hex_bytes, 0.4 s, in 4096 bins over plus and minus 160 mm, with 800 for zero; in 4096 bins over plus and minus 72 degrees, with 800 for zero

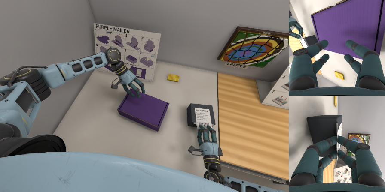R 297 618 185, 12 17 98, 2 -99 17, 0, tips 18 -3 130, 19 7 130, -19 6 131, -19 -4 130. L -36 557 354, 49 80 -35, -65 60 46, 36, tips 19 26 131, 19 -26 131, -19 -26 131, -19 26 131. Base. Head 13 59. Camera 1515, 0 86 52, 100 0 0

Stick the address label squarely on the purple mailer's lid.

80288D7F68317FA7F7FFF800800800800800800800800800800800800800800800800800800AC5800800800800800800800800800800800800800800800800800
